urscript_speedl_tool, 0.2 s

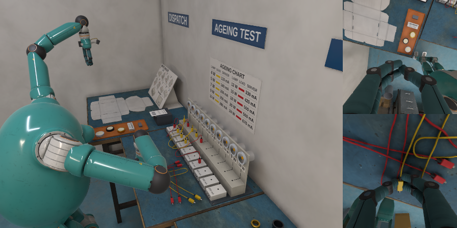R -162 807 906, -2 100 -2, 70 0 -71, 6, tips 0 -11 145, 12 11 146, -12 12 146. L -511 357 1435, 0 100 0, 51 0 -86, 0, tips 0 6 145, 12 -3 146, -12 -3 146. Base. Camera 824, -2 45 89, 100 3 0

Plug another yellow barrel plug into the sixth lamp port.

speedl(in_tool([0.001, 0.004, -0.021, 0.00, 0.00, 0.00]), a=5) # right
rq_move(255) # right
set_thumb([0.000, 0.000, 0.000]) # right
set_index([0.000, 0.000, 0.000]) # right
set_middle([0.000, 0.000, 0.000]) # right
speedl(in_tool([0.000, 0.000, 0.000, 0.00, 0.00, 0.00]), a=5) # left
rq_move(254) # left
set_thumb([0.000, 0.000, 0.000]) # left
set_index([0.000, 0.000, 0.000]) # left
set_middle([0.000, 0.000, 0.000]) # left
set_base([0.000, 0.000, 0.00])
